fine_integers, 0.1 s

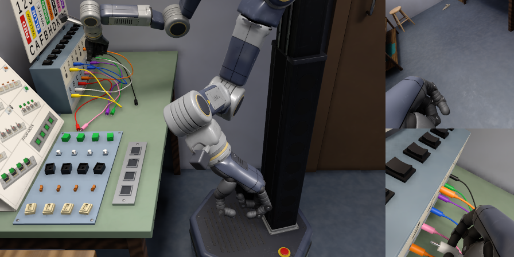R 540 -393 911, 25 7 -96, -28 -95 -15, 1, tips 18 34 106, 18 57 108, 7 45 63, -10 43 56, -22 42 51. L 260 538 955, 13 20 -97, 95 -29 7, 10, tips 18 -29 106, 18 -65 107, 6 -43 74, -10 -40 66, -22 -39 59. Base. Camera 445 1000 1531, -17 -79 -58, -97 23 -4
54041,-39269,91091,-29736,4559,-3650,144,1778,3428,10600,1844,5662,10796,664,4482,6272,-1019,4314,5577,-2192,4154,5096,26027,53773,95538,-24410,-18188,-3444,976,1751,-2909,10588,1756,-6462,10745,648,-4308,7375,-982,-4047,6593,-2172,-3924,5915,0,0,0

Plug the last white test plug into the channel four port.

55131,-39533,91104,-29734,4646,-3636,57,1851,3980,10359,1925,5003,10377,664,4434,6311,-1070,4279,5515,-2147,4142,5121,26036,53785,95527,-24414,-18191,-3437,1000,1755,-2901,10590,1747,-6435,10742,646,-4318,7396,-983,-4027,6559,-2123,-3914,5849,12,-4,0
